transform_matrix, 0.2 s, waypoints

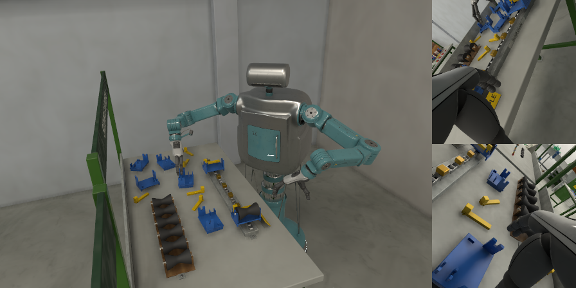R 507 -285 98, 0 0 -100, 76 65 0, 96, tips 15 -21 118, 21 115 119, 4 115 120. L 442 296 87, 0 0 -100, -34 94 0, 96, tips 15 22 118, 21 -115 119, 5 -115 120. Base. Camera 1491 703 849, -72 -55 -42, -59 81 -5
right matrix: -0.654 0.756 -0.002 0.507 0.756 0.654 0.001 -0.285 0.003 -0.001 -1.000 0.098; gripper: 0.096; thumb: 0.015 -0.021 0.118; index: 0.021 0.115 0.119; middle: 0.004 0.115 0.120
left matrix: -0.940 -0.342 0.002 0.442 -0.342 0.940 -0.001 0.296 -0.002 -0.001 -1.000 0.087; gripper: 0.096; thumb: 0.015 0.022 0.118; index: 0.021 -0.115 0.119; middle: 0.005 -0.115 0.120
base: 0.000 0.000 0.000

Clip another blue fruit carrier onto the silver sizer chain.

right matrix: -0.652 0.758 0.003 0.507 0.758 0.652 0.000 -0.285 -0.002 0.002 -1.000 0.098; middle: 0.004 0.114 0.120
left matrix: -0.941 -0.339 0.003 0.443 -0.339 0.941 0.001 0.296 -0.004 0.000 -1.000 0.086; thumb: 0.016 0.022 0.118
